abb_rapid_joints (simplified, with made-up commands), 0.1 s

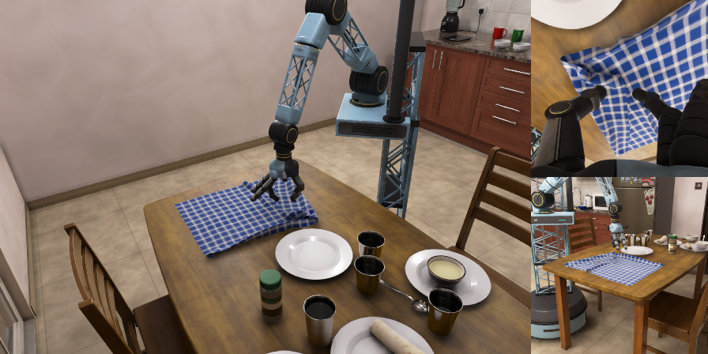R joints -65 41 -2 113 3 25 49, 332 536 104, 1 1 -100, 98 21 1, 44, tips 0 -35 176, 30 123 158, 0 33 178, -30 124 157. Torso joints 541. Camera 0 1835 968, 26 -83 -50, -96 -27 -5
MoveAbsJ [-64.9,41.1,-2.1,113.4,2.8,25.1,48.6], v10, fine, tool0;
g_MoveTo 44.3;
Set_thumb [0.0,-34.7,176.1];
Set_index [30.3,123.3,158.3];
Set_middle [0.0,32.9,178.2];
Set_ring [-30.3,124.4,157.3];
Set_torso [540.6];

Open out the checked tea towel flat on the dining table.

MoveAbsJ [-64.5,40.0,-0.9,116.9,1.2,23.3,45.5], v200, fine, tool0;
g_MoveTo 44.5;
Set_thumb [0.0,-34.9,176.1];
Set_index [30.3,125.3,156.4];
Set_middle [0.0,33.6,178.6];
Set_ring [-30.3,124.8,157.1];
